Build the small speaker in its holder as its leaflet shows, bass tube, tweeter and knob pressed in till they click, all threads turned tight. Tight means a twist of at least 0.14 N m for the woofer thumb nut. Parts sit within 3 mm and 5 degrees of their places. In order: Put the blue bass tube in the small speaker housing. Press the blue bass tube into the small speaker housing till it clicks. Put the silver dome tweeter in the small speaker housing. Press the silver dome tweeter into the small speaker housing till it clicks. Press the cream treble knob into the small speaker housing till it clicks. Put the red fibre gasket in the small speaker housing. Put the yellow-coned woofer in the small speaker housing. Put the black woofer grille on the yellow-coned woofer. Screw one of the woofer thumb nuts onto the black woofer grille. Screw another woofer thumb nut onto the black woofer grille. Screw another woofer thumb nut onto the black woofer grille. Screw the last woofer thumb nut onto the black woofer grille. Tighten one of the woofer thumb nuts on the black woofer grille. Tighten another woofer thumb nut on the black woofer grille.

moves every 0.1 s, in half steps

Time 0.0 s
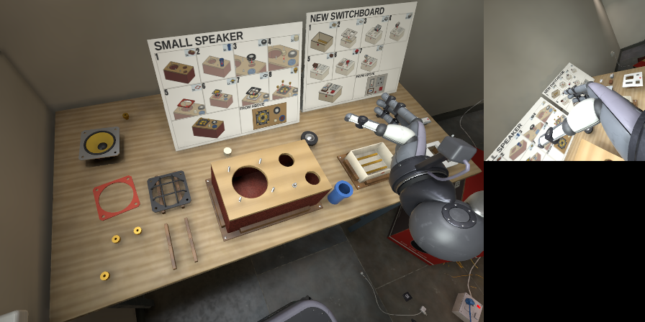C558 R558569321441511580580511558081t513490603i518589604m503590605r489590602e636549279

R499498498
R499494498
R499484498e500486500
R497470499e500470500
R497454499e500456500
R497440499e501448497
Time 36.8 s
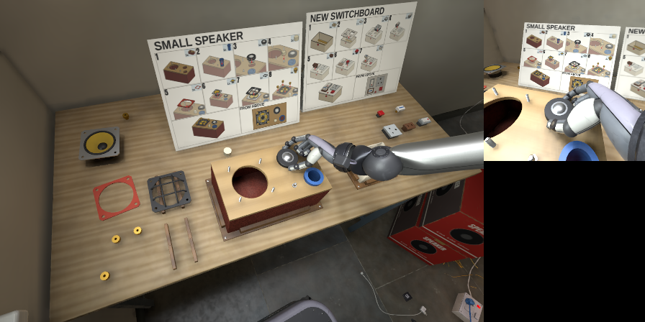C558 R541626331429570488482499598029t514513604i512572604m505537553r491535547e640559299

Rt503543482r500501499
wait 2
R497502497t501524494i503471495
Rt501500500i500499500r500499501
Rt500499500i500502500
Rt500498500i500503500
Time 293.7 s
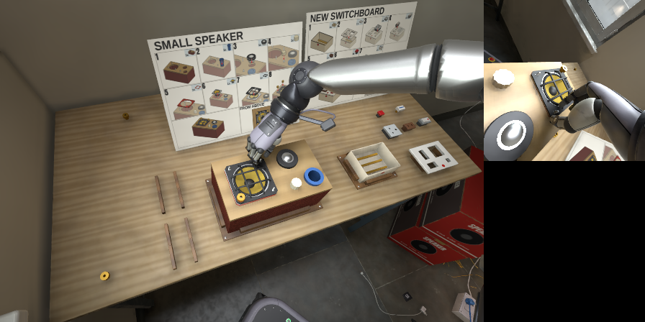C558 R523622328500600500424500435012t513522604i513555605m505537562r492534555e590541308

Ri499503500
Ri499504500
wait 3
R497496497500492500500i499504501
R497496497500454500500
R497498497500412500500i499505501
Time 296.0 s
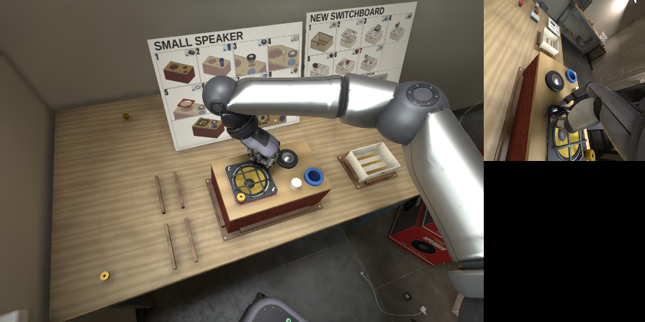C558 R523622327500600499596500471013t513522604i513557606m505537562r492534555e567561312

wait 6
R499498496
hold
hold
hold
R499496498t500505500i500495500
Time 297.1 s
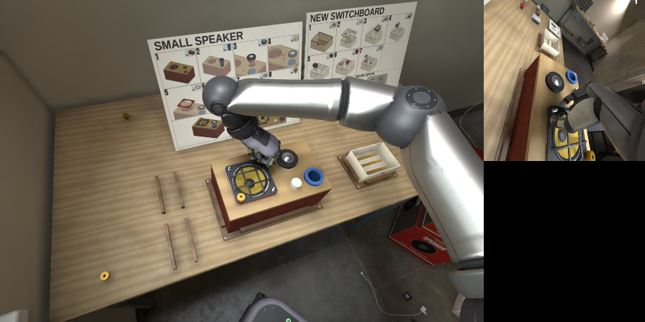C558 R523622328500600500596500472013t513522604i513557606m505537562r492534555e568564312

R499496498501508502500t500504499i500494498
R499498498501544502500t500503500i500495500
R500498500501586502500t500503499i501495499
R500498500500618500500t501509497i502490497m500500498r500500498
R500498500500634500500t500501500i500498499m500499500r500499500
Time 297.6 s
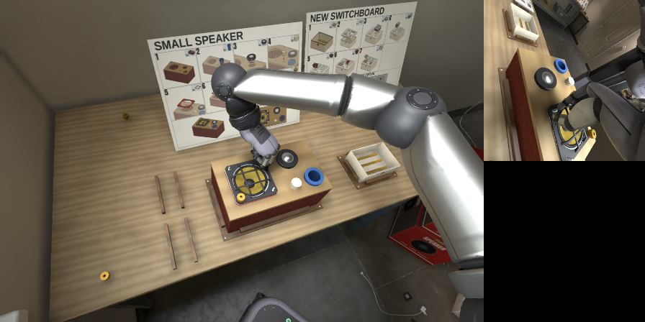C558 R523622328499600501573501431000t513530603i514546604m505537561r492534555e569564312

R499498498500638500500t500505499i500495499m500500499r500500499
R499498498498640501500t500501500i500498500m500500498r500500498
R499498498498640501500t499497501i499505501m500500501r500500501
R500496500498640501500i499508502
R502496499498640501500
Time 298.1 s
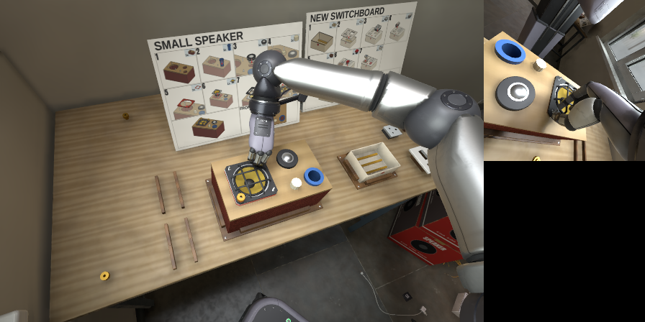C558 R522622328500600501482501402004t512528604i513551605m505537562r492533555e582565313

R501496497498640501500i500503501
R501498497498638501500
R501498497501638502500i500499500
R501498496501636502500
R499496496501634502500
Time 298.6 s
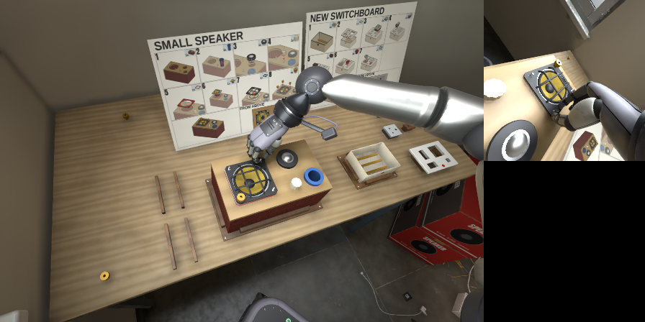C558 R523622328502600501408502460005t512527604i513552606m505537562r492533556e605565308

R498496494499628504500
R498496494499624504500
R496496495499620504500
R497496497501618504500
R497496499501618504500
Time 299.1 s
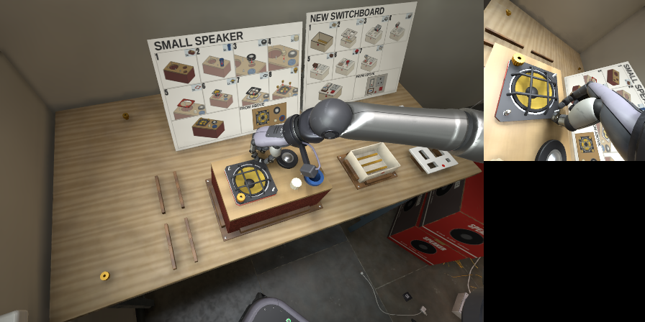C558 R523622328502600499410502544005t512527604i513552606m505537562r492533556e616567302

R497496499501626504500
R496496501503632501500
R496496501503638501500
R496496501504640501500
R498496501504642501500
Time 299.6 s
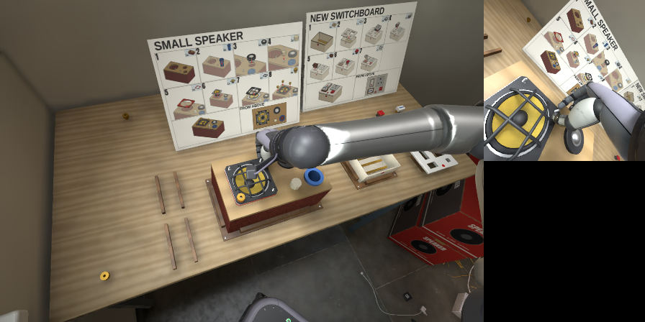C558 R523622328500600498482502598005t512527604i513552606m505537562r492533556e605564308

R499498498504642499500
R499498498502642499500
R499498496501642497500
R499498496501640497500e389478506
R498498494501630497500e404466499
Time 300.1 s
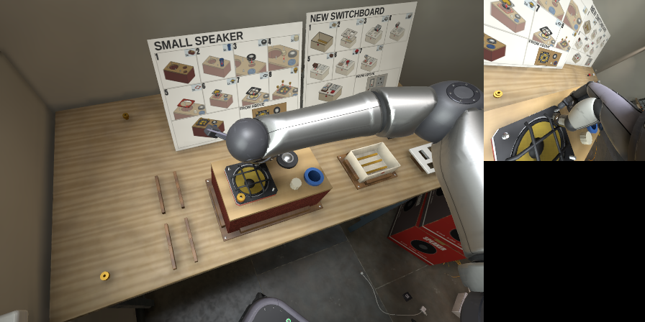C558 R523622328499600499573501569005t512527604i513552606m505537562r492533556e581561313

R499494496501592497500
hold
hold
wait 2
Ri500501500
Rt501495500i500505499
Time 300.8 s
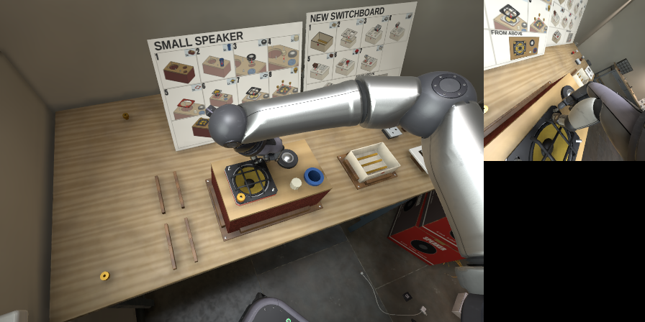C558 R523622328500600500590500544005t512527604i513552606m505537562r492533556e573557312

Re499488498
Ri499504500
Rt500495501
R497498499500472500500
R499498498500430500500t500495501
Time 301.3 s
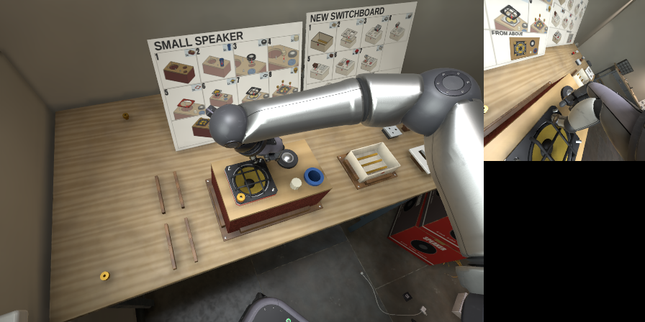C558 R523622328500600499589500546009t513525604i513557605m505537562r492533556e573555312

R499498498500390500500t499494501
R501500496500368500500
R500500494500358500500t498493501
R498498494500356500500t499494501
R499498496503356501500t499500500
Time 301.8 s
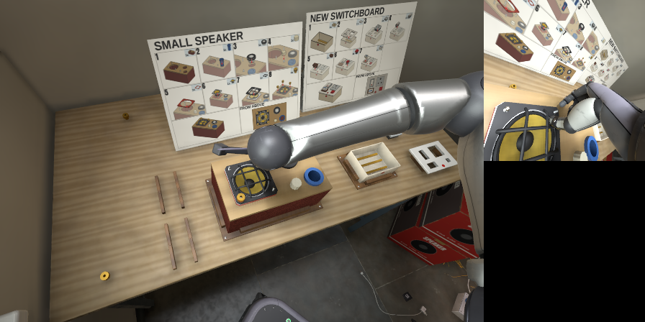C558 R523622328500600499522501598014t514520605i512557605m505537562r492533556e590555311

R501500496503356501500t498500500
R502500495503358501500
R502498495503360501500t498498500
R501498496501366502500t497496501
R500498500501372504500t499498500
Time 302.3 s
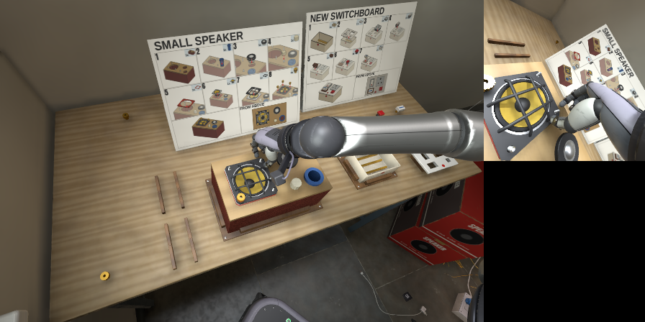C558 R523622327502600499430502571013t512521605i512557605m505537562r492533556e613567304

R497496503501378504500t501500500
R497496503501380504500t501501500
R497496503501380504500
R496496501501376504500
R496496499501372504500
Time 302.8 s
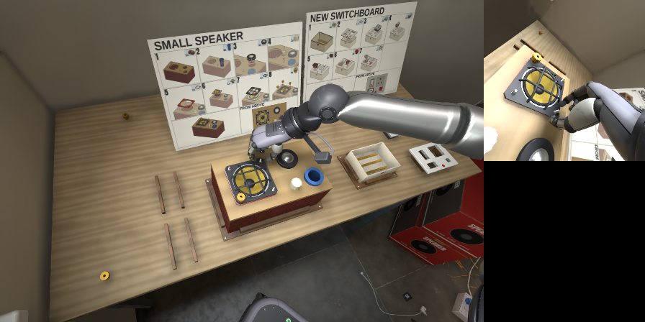C558 R523622328502600500400502493012t512522605i512557605m505537562r492533556e613566304

R495496498499366503500e411454541
R495496498499362503500
R493496494497358503500
R493496494497356503500
R494496496499356503500
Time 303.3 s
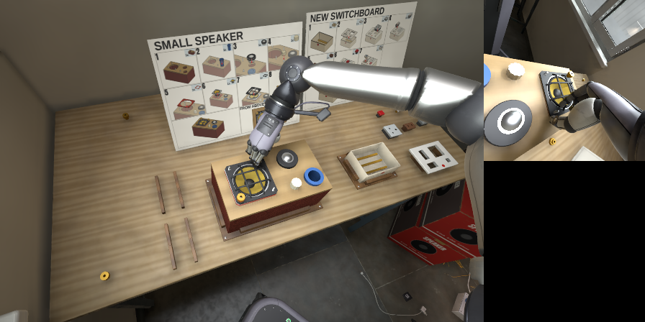C558 R523622328501600501449501414012t512522605i512556605m505537562r492533556e592558312

R496496495499356503500
R499498496498386501500
R499498496497428499500
R501498497499468498500i500501500
hold
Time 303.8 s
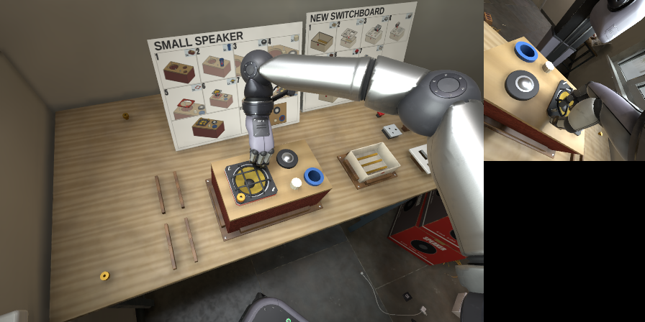C558 R522622328500600500518500402012t512522605i513555605m505536562r492533556e574556312

hold
Ri500502500
Rt500505500i500497501
Rt500505499i500497500r500500499
Rt501511497i501491497m500500498r500500498
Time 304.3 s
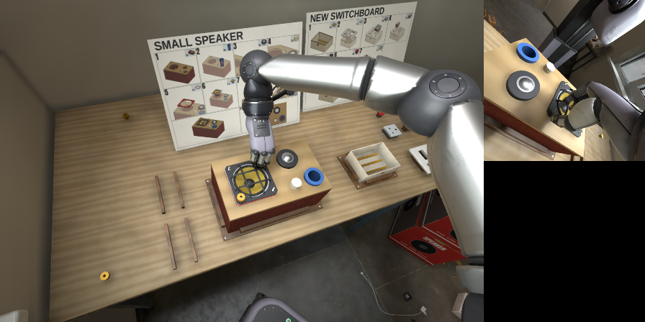C558 R522622328500600500519500402006t513526604i513553605m505536562r492534555e574556312

Rt501516495i502484494m500500497r500500497
R501498497500510500500t501516495i502485495
R501498497500548500500t500496501i499504502m500500502r500500501
R501500497502592499500t500498501i499503502m500500501r500500501
R502500499502624499500t501501500i500499500m500500498r500501498
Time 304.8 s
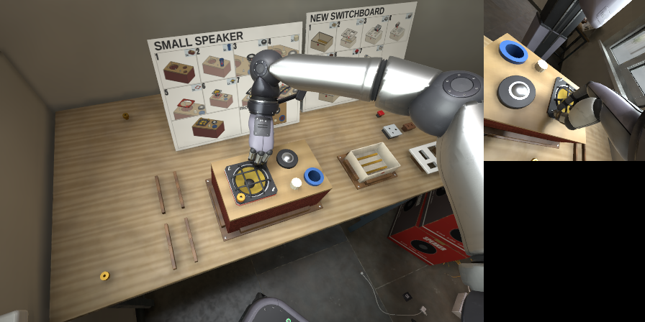C558 R523622328501600501488501401000t513533603i514546604m505536561r492534554e578556313

R502498499501638502500t500493502i499506501m500500501r500500501
R501498497499642503500t500491503i499507502r500500502
R501498496499642503500t500490503i499508502m500500502
R499496496499640503500t500497501i500503501m500500501
R496496495499636503500t500501499
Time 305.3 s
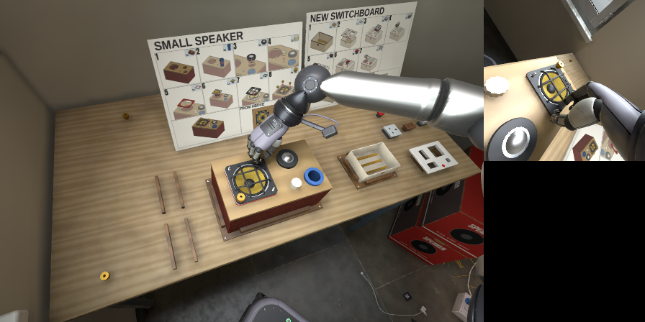C558 R523622328502600501410503456008t513525605i513553606m505536562r492534555e604560308

R496496495499630504500i500499500
R496496495499626504500
R497496497499622504500
R496494499501620504500
R496496501501622502500
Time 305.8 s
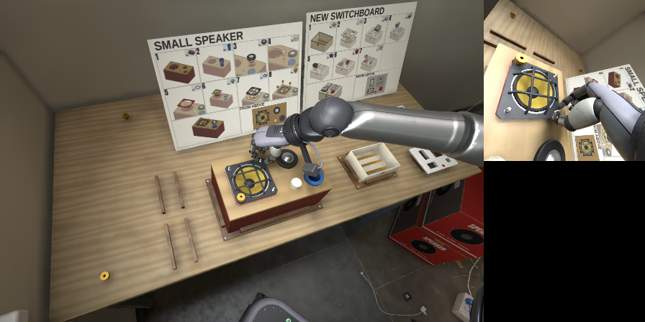C558 R523622328502600499408502540005t513526604i513552606m505536562r492534555e616569302

R496496501503628501500
R498498501503632501500
R496496501503638503500e415442542
R498496501505642502500
R497496499504644501500
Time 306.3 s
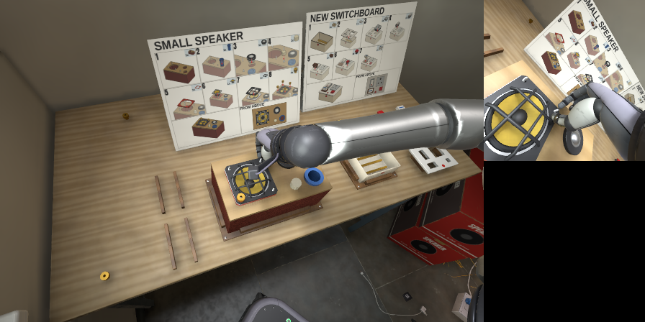C558 R523622328500600498479502598005t513527604i513552606m505536562r492534555e604560308

R497498499504644501500e364452531
R497498499502644499500
R499498496502644499500
R498498494501642497500
R498498494501632497500
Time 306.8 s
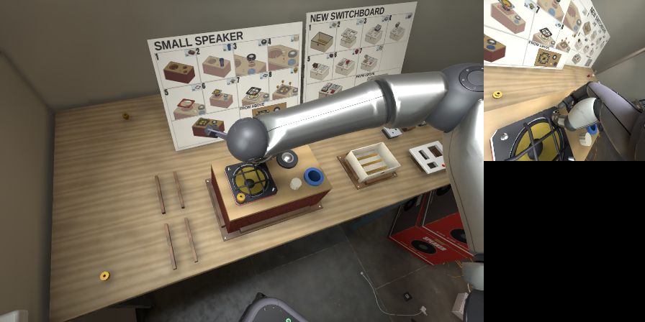C558 R523622328500600499572501569005t513527604i513552606m505536562r492534555e579553312

R498498494501594497500e437492496
hold
hold
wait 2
Rt500499501i500501500
Rt500495501i500505500
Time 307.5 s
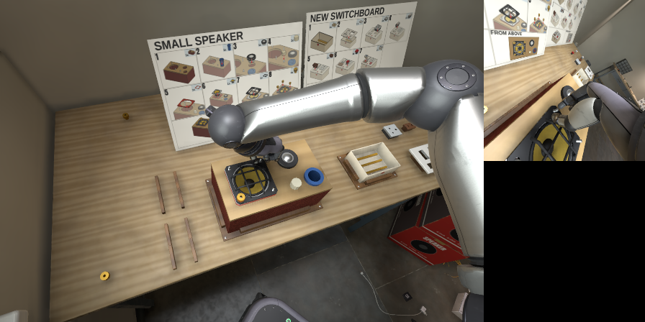C558 R523622328500600500590500543005t513526604i513552606m505536562r492534555e571552311

R499498498t500496500e499490498
Rt500495500e499492498
R497496497501500502500t500495500i499501500
hold
R499498496t500494501
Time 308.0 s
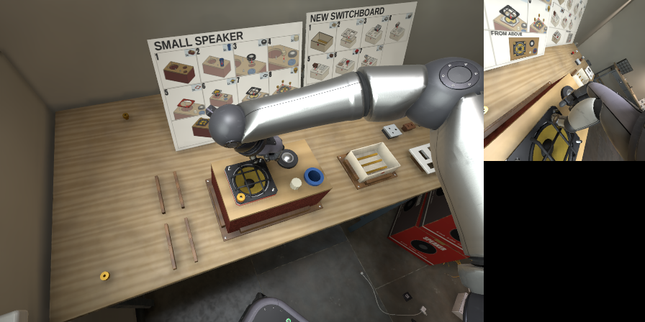C558 R523622328500600500590500543009t513525604i513556606m505536562r492534555e571551311

R499498496500472500500e510488498
R499500498500428500500t499493501
R499500498500390500500t499493501
R501500496500368500500
R500500494499358498500t497492501e612516497
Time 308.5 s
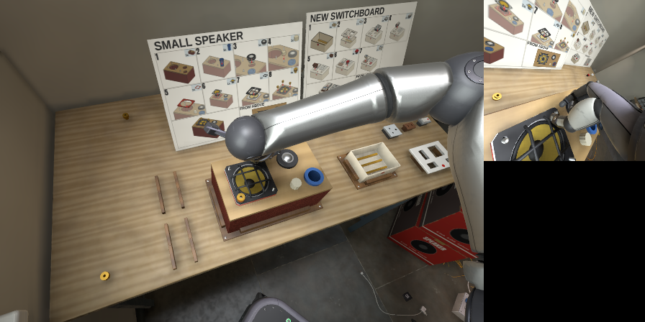C558 R523622329499600499559501581011t514523604i512556606m505536562r492534555e579548311

R500500494500356500500
R499498496502356499500t499498500
R501500496502356499500t497499500
R502500493503358501500
R500500494501360502500
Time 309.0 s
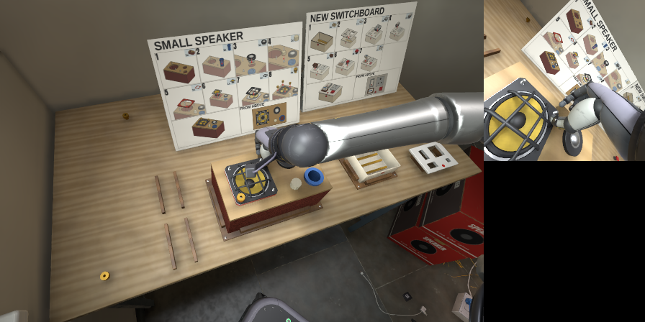C558 R523622328501600498463502593011t513523604i512556606m505536562r492534555e605559307

R500500494501364502500t497496501
R497498499501368504500t500501500
R497496503501372504500t501502500
R497498503501374504500
R497496503501376504500t501502500
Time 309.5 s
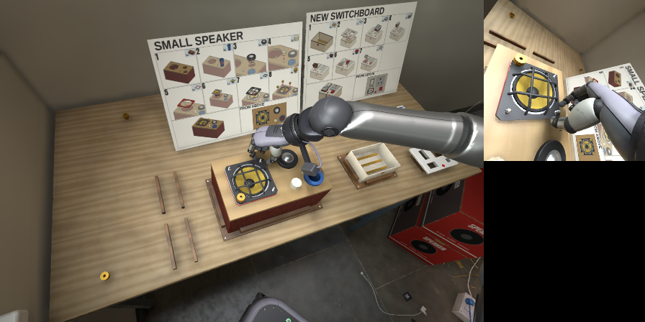C558 R523622328502600499403503525013t512521605i512556606m505536562r492534555e616570302

R498496501501374504500
R497496499501372504500
R496496499499368504500
R493494498499364504500e385440536
R492494496498360505500
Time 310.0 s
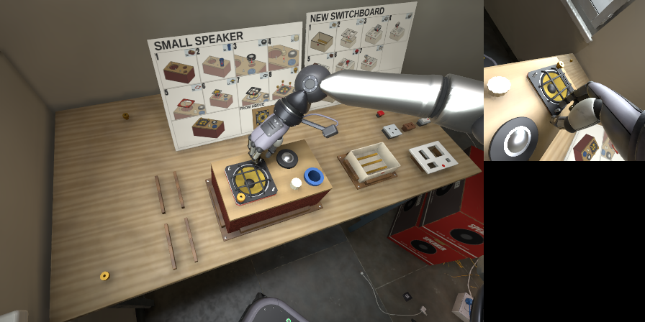C558 R524622329502600501421503439012t512522605i512556606m505536562r492534555e600556309

R492496495497356503500
R493496494497356503500
R493498494498358501500
R497498492498390501500
R498498494498432501500
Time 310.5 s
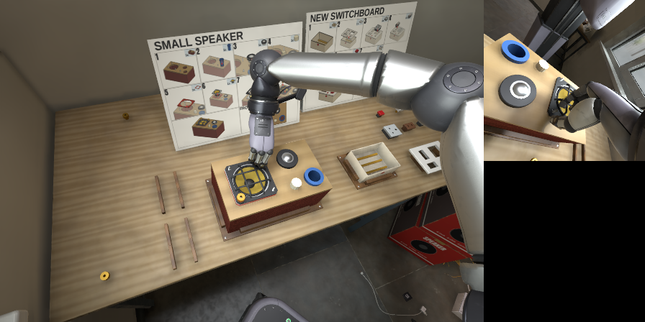C558 R522622328500600501506501400011t512522605i512556606m505536562r492534555e575553312

hold
Ri500502500
R503498497502498499500
R501498497
hold
